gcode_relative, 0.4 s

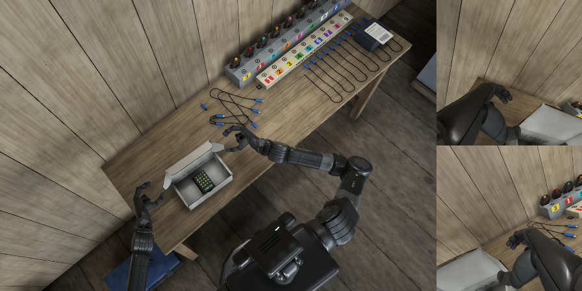R 524 -156 169, 40 80 -44, 90 -44 2, 55, tips 15 12 125, 23 82 125, 6 82 125, -10 40 64, -22 40 58. L 524 195 166, 36 -83 -44, -92 -39 -2, 55, tips 14 -12 124, 24 -82 125, 7 -82 126, -10 -41 64, -21 -39 58. Base. Camera 14 99 1484, 36 -15 -92, -56 -83 -9

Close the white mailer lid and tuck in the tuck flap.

T1 G91 G1 X13.9 Y-5.5 Z-5.5 A0.1 B-0.1 C7.4 S55.8
T1 M100 (ring) 0.0 0.0 1.0
T2 G91 G1 X19.8 Y4.2 Z-6.4 A-0.7 B-0.3 C-8.8 S55.5
T2 M100 (ring) 0.0 0.8 1.7
T2 M100 (little) -0.2 0.1 1.8
